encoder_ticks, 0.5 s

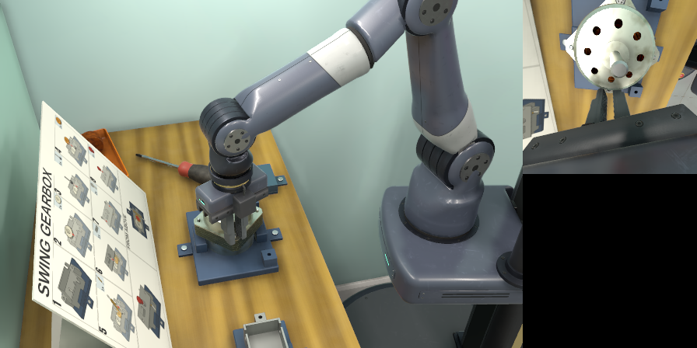R joints -24 29 82 0 70 77, 474 183 84, -1 -1 -100, -80 -60 1, 13. Torso joints 419. Base. Camera 417 885 791, 1 -77 -63, -100 0 -1
1776,2379,2979,2045,2841,2929,13,419,0,0,2048

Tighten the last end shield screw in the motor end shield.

1778,2384,2969,2044,2845,3417,6,419,0,0,2048
